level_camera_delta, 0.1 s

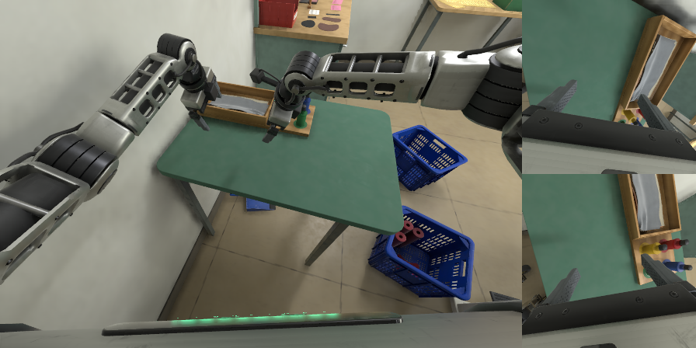R 32 376 465, -24 88 42, 26 -36 90, 110. L -154 379 520, 10 93 34, 26 -36 89, 110. Base. Head -2 54. Camera 541, 0 81 59, 100 0 0

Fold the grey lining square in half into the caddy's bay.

done
